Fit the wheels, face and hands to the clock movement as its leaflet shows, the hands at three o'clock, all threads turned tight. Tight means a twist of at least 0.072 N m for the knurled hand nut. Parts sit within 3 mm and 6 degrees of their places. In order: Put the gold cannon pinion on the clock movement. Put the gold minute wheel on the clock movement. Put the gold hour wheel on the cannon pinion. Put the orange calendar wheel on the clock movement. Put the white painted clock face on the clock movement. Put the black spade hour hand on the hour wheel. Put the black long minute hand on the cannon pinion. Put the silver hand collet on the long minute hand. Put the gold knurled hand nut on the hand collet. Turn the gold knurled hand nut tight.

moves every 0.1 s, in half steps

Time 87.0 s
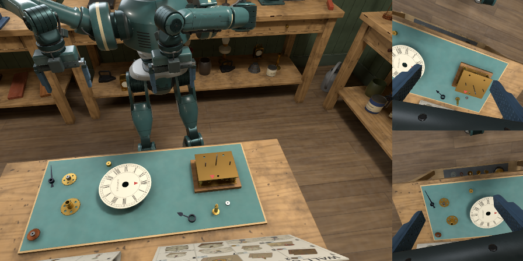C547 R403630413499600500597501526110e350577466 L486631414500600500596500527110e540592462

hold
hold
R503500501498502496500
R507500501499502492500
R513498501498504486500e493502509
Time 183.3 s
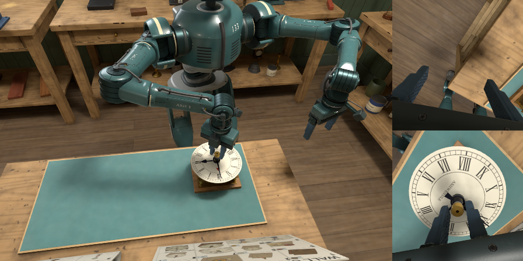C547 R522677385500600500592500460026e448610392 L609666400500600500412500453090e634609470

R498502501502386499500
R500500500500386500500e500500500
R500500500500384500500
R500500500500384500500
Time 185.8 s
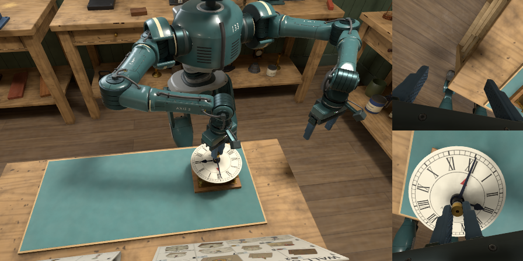C547 R521677385500600500424500434017e447616392 L609666400500600500412500453090e634609470

R500500500500528500500e498492501
R500500500500558500500
R500500500500584500500
R499500498500602500500
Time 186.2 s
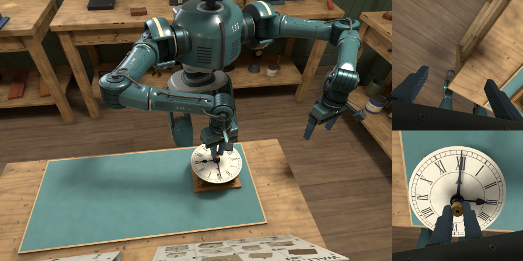C547 R521677385500600500406500466017e447615392 L609666400500600500412500453090e634609470

R499500498498610501500e498492501
R499500498498612501500
R499500498498612501500
R499500498501612502500e500496500
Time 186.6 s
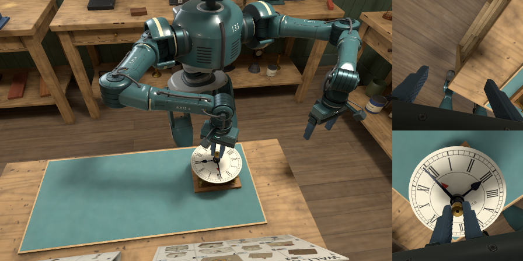C547 R522677385500600500410500544017e447615392 L609666400500600500412500453090e634609470

R497500499501614502500
R497500499499612503500
R497500499499612503500e504490500
R497500499498612501500
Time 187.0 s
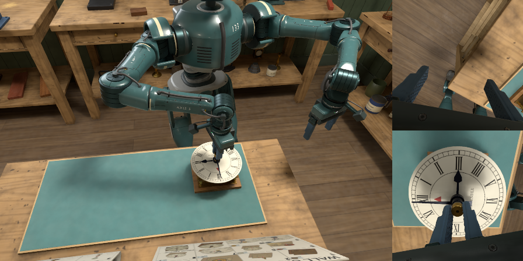C547 R522677385500600500472500596017e447614392 L609666400500600500412500453090e634609470

R497500499498612501500
R497500499499610503500
R498500501501612502500e504490500
R498500501500612500500 L500500500
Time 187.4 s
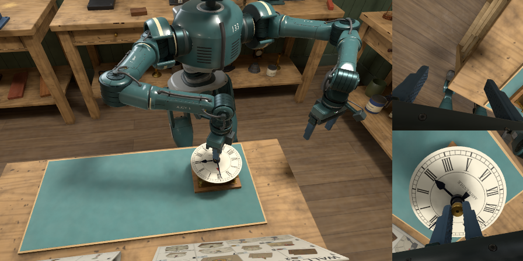C547 R522677385500600500550500586017e448613392 L609666400500600500412500453090e634609470

R498500501498612501500
R498500501498612501500
R498500501500614500500e503492501
R498500501500612500500
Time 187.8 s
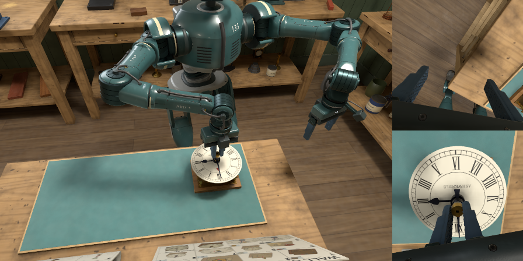C547 R522677384500600500598500521017e448612392 L609666400500600500412500453090e634609470

R498500501500610500500
R498500501500610500500
R498500501500612500500e504492500
R498500501501612502500
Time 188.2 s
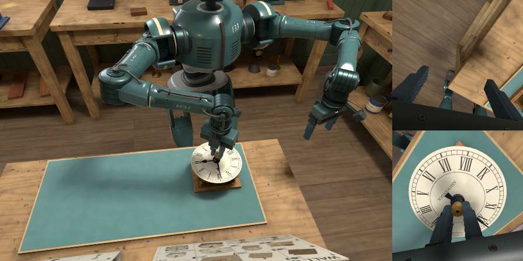C547 R521677385500600500588500453017e448611392 L609666400500600500412500453090e634609470

R500500500501602502500
R500500500498586501500
R500500500498564501500e503492501
R500500500500544500510
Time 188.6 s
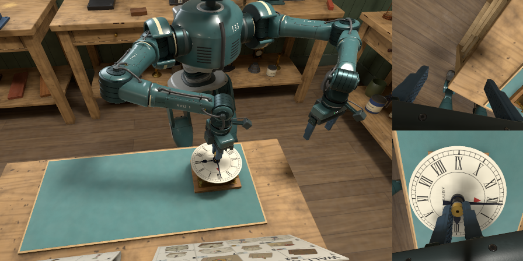C547 R521677385500600500533500406017e448610392 L609666400500600500412500453090e634609470

R500500500500522500509
hold
hold
R500500500500494500500
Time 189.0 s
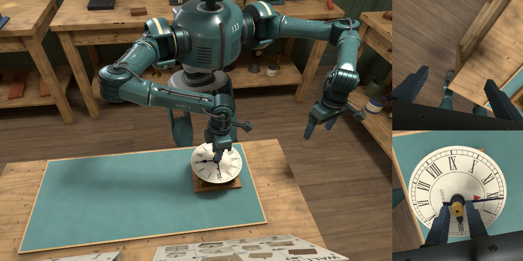C547 R521677385500600500524500403026e448609392 L609666400500600500412500453090e634609470

R500500500500472500500
R500500500500444500500
R500500500500414500500e500500500
R500500500500394500500
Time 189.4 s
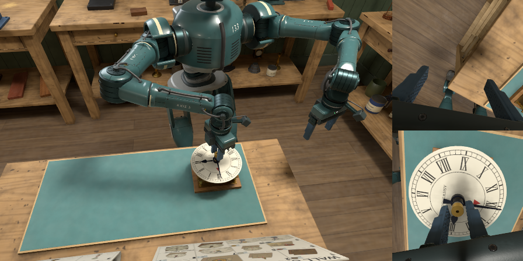C547 R521677385500600500550500413026e448610392 L609666400500600500412500453090e634609470

R500500500502386499500
R500500500502384499500
R500500500500384500500e502504499
R500500500500384500500
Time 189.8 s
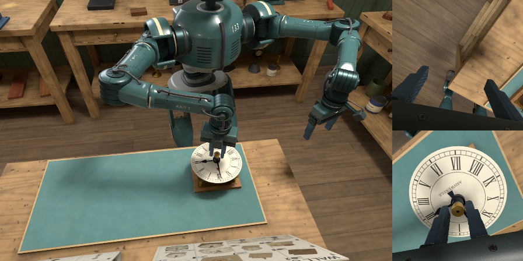C547 R521677385500600500598500478026e448611392 L609666400500600500412500453090e634609470

R500500500500384500500
R500500500500384500500e500502500
R500500500500384500500
R500500500502384499500
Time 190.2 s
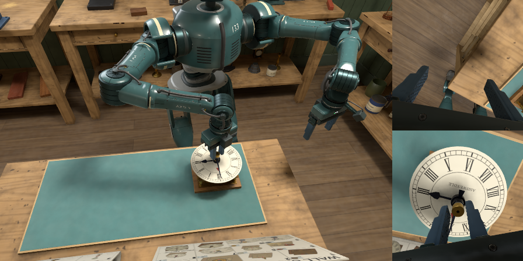C547 R521677385500600500581500559026e447612392 L609666400500600500412500453090e634609470

R498502501503384501500e502502499
R500500500500384500500
R502498499500384500500
R500500500500384500500
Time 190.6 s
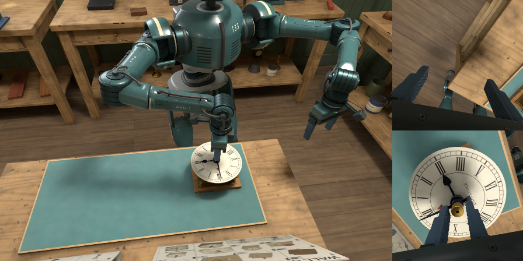C547 R521677385500600500499500600026e447613392 L609666400500600500412500453090e634609470

R500502500500384500500e500500500
R500500500500384500500
R500498500502384499500
R500500500502384499500
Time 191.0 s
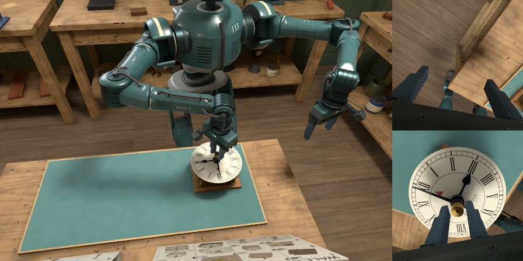C547 R521677385500600500424500565026e447614392 L609666400500600500412500453090e634609470

R500502500500384500500e500500500
R500500500500386500500
R500500500500386500500
R500500500502388499500
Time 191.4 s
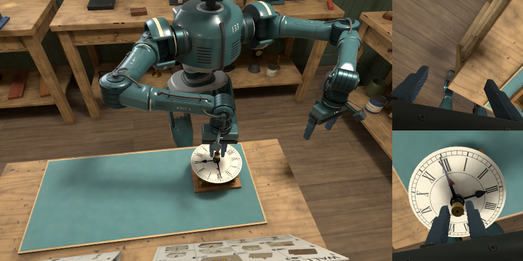C547 R522677385500600500400500497026e447615392 L609666400500600500412500453090e634609470

R500500500502404499500e500500500
R500500500500426500487
R500500500500456500500
hold
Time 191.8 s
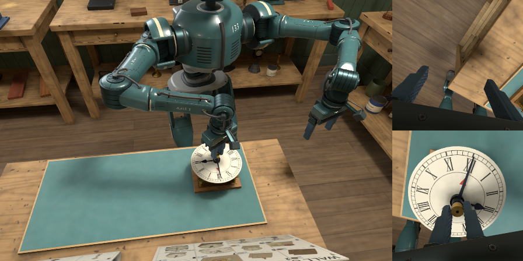C547 R521677385500600500423500436019e447615392 L609666400500600500412500453090e634609470

hold
hold
hold
R500500500500530500500
R500500500500562500500
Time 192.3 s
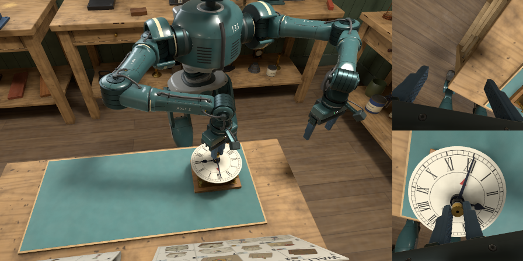C547 R521677385500600500419500442018e447616392 L609666400500600500412500453090e634609470

R500500500498592501500e500496500
R500500500498610501500
R500500500498620501500e498492501
R500500500498622501500
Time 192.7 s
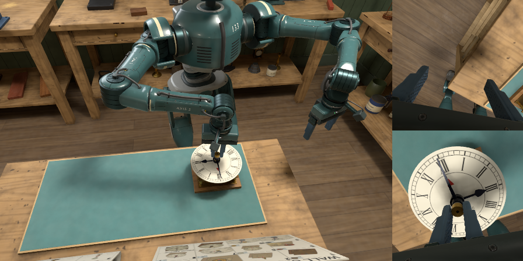C547 R522677385500600500400500502018e447615392 L609666400500600500412500453090e634609470

R498500501498620501500
R498500501500622500500e498496501
R498500501500622500500
R498500501500622500500e504492500
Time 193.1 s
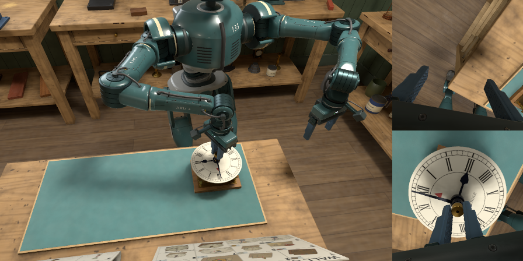C547 R522678385500600500448500585018e447614392 L609666400500600500412500453090e634609470

R498500501500620500500
R498500501501622502500
R498500501499622503500e504490500
R498500501499622503500
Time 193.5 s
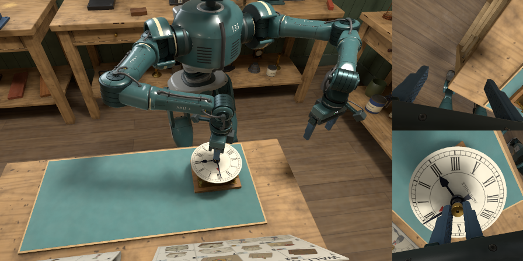C547 R522678385500600500522500598018e448613392 L609666400500600500412500453090e634609470

R498500501498622501500
R498500501500622500500
R498500501500622500500e498494501
R498500501500620500500
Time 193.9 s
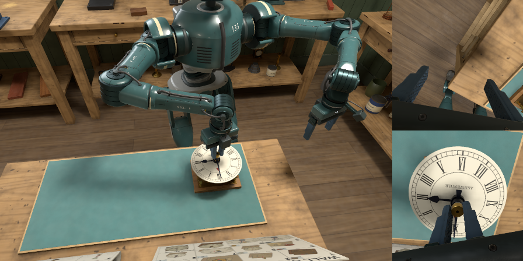C547 R522678385500600500594500534018e448612392 L609666400500600500412500453090e634609470

R498500501498620501500e503490501
R498500501498620501500
R498500501500622500500
R498500501500620500500e504494500
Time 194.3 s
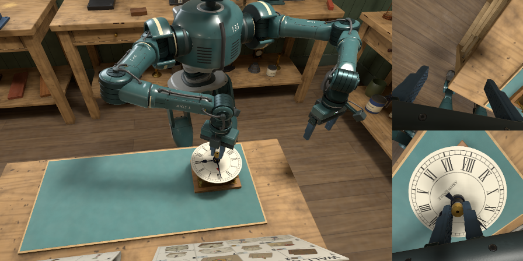C547 R522678385500600500586500448018e448611392 L609666400500600500412500453090e634609470

R500500500500608500500
R500500500500594500500
R500500500500570500500e503492501
R500500500500546500510
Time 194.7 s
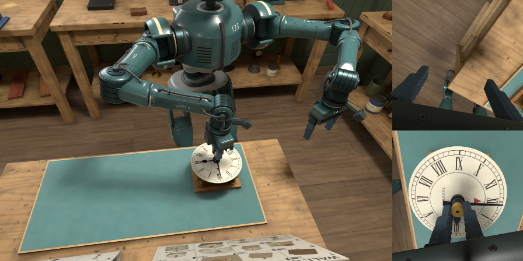C547 R521678385500600500538500408018e448610392 L609666400500600500412500453090e634609470

R500500500501524502508
hold
R500500500
R500500500500494500500
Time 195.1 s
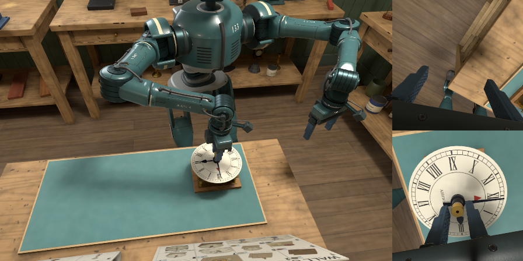C547 R521678385500600501524501403026e448609392 L609666400500600500412500453090e634609470

R500500500499470498500
R500500500499442498500
R500500500500416500500
R500500500500396500500e502502499
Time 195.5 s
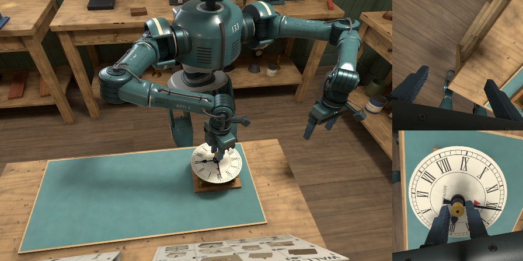C547 R521678385500600500558500419026e448611392 L609666400500600500412500453090e634609470

R500500500500386500500
R500500500500384500500
R498500501500384500500e502506499
R500500500502384499500
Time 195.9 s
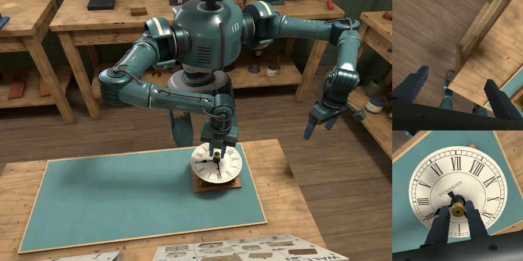C547 R521678385500600500599500489026e448611392 L609666400500600500412500453090e634609470

R500500500502386499500
R500500500500384500500e500502500
R500500500500382500500
R500500500500384500500
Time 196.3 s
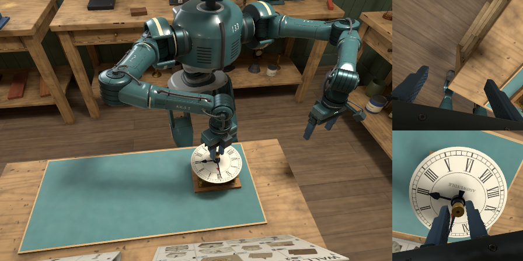C547 R521678385500600500581500559026e447612392 L609666400500600500412500453090e634609470

R500500500501384502500e502502499
R500500500500384500500
R500500500502384499500
R500500500502386499500e500500500
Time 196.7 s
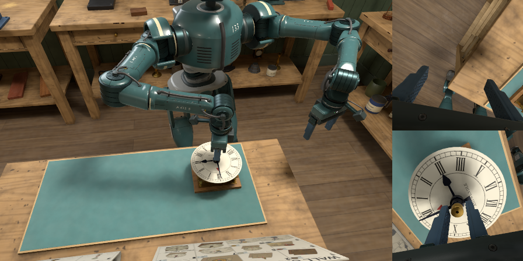C547 R521678385500600500509500600026e447614392 L609666400500600500412500453090e634609470

R499500498500384500500
R500500500500384500500
R500500500500384500500
R500500500500384500500e500502500
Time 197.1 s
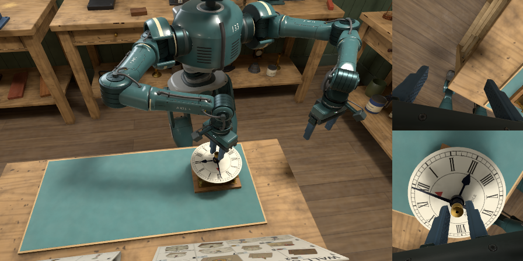C547 R521678385500600500431500573026e447615392 L609666400500600500412500453090e634609470

R500500500500384500500
R500500500502384499500
R500500500502384499500e500500500
R500500500500388500500
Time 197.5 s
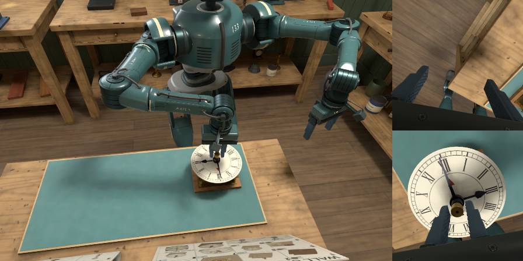C547 R521678385500600500401500486026e447615392 L609666400500600500412500453090e634609470

R501500502500404500500
R500500500502424499487
R500500500502456499500
R500500500
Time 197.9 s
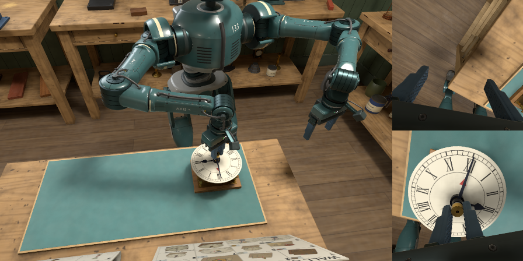C547 R522678385500600501423500436017e447616392 L609666400500600500412500453090e634609470

hold
hold
hold
R500500500498530501500
R500500500498562501500e500496500
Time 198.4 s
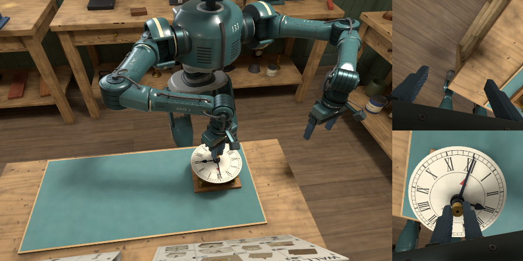C547 R522678385500600500418500442017e447616392 L609666400500600500412500453090e634609470

R500500500498590501500
R500500500500610500500e498492501
R500500500500618500500
R498500501498622501500
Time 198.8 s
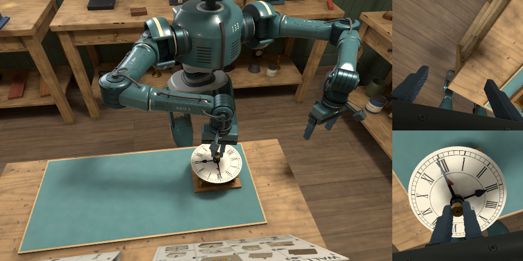C547 R522678385500600500401500513017e447615392 L609666400500600500412500453090e634609470

R498500501498620501500e498494501
R498500501501620502500
R498500501501622502500
R498500501501620502500e504492500
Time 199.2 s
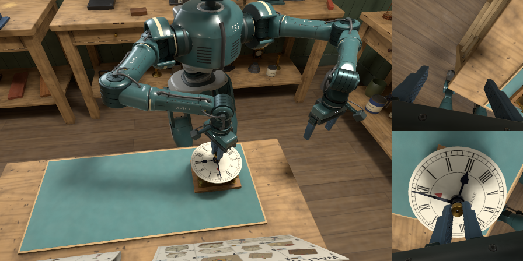C547 R522678385500600500448500585017e447615392 L609666400500600500412500453090e634609470

R498500501498620501500
R498500501498622501500
R498500501501622502500e500496500
R498500501501620502500
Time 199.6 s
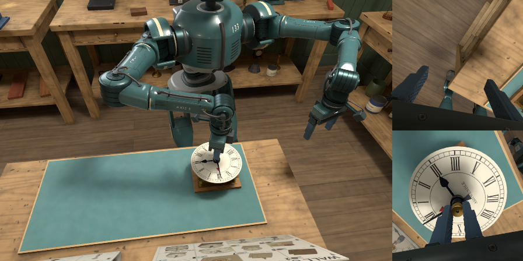C547 R522678385500600500533500594017e447613392 L609666400500600500412500453090e634609470

R498500501500620500500
R498500501500622500500e498494501
R498500501498622501500
R498500501499622503500e504492500
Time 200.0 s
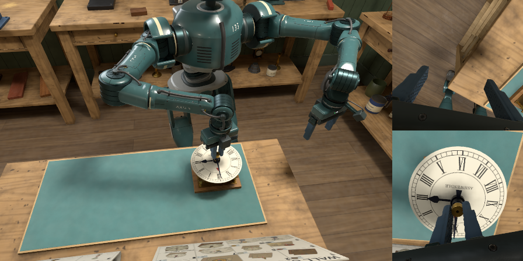C547 R522678385500600500594500534017e447612392 L609666400500600500412500453090e634609470

R498500501501620502500
R500500500500622500500e503490501
R499500498498622501500
R499500498498622501500
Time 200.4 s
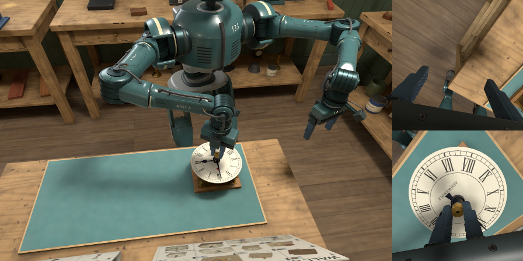C547 R522678385500600500586500449018e448611392 L609666400500600500412500453090e634609470

R498500501498610501500
R498500501500594500500e503492501
R500500500500570500500
R500500500500546500500
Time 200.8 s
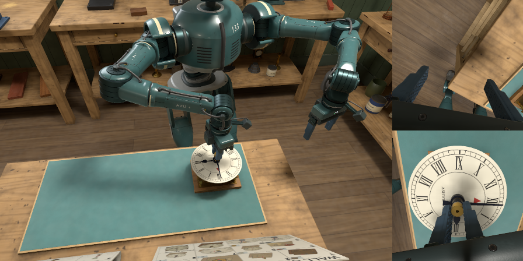C547 R521678385500600500535500406018e448610392 L609666400500600500412500453090e634609470

R500500500500524500500
hold
hold
R500500500500500500512
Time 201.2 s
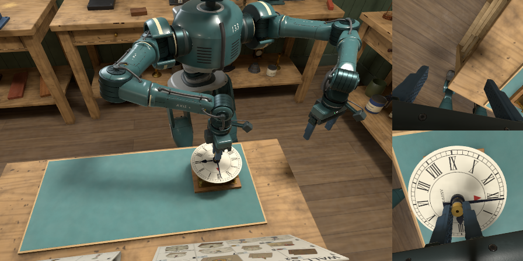C547 R521678385500600500524500403017e448610392 L609666400500600500412500453090e634609470

hold
hold
hold
R500496500500498500500
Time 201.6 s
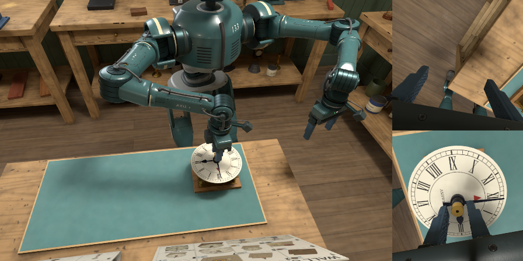C547 R521678385500600500524500403029e448610392 L609666400500600500412500453090e634609470

R497476503500490500500
R495452509500482500500
R486436523500472500500
R474434537500464500500
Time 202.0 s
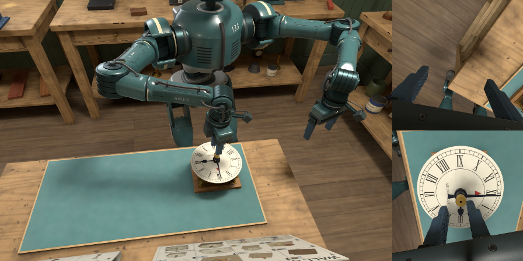C547 R520669387500600500536500407029e445606393 L609666400500600500412500453090e634609470

R467438546500462500500
R464448548503464501500e464474517
R470462541503470501500
R477476534501478502500
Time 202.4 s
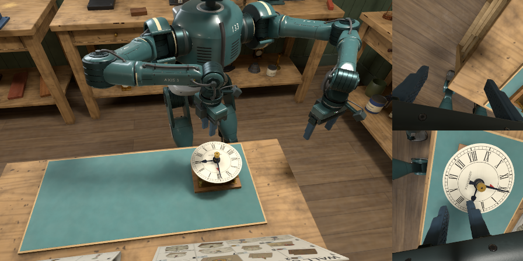C547 R513658397500600500559500419029e438601397 L609666400500600500412500453090e634609470

R486488519500488500500
hold
hold
hold
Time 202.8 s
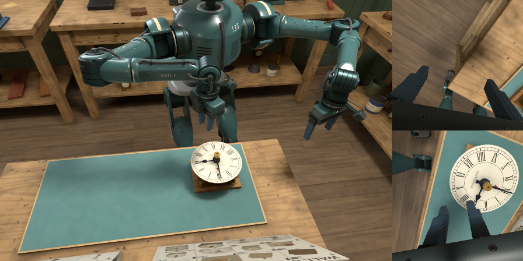C547 R511656399500600500563500422029e436601398 L609666400500600500412500453090e634609470

hold
hold
hold
hold
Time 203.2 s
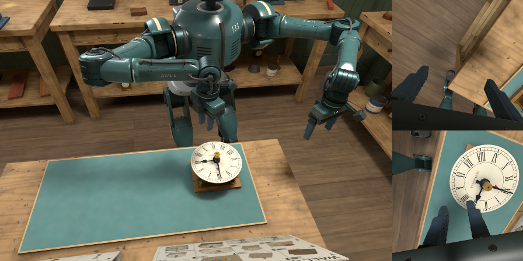C547 R511657399500600500563500422029e436601398 L609666400500600500412500453090e634609470

hold
hold
hold
hold
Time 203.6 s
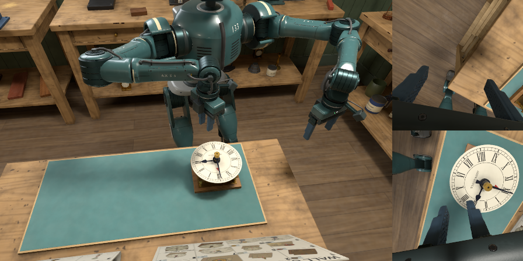C547 R511657399500600500563500422029e436601398 L609666400500600500412500453090e634609470

done
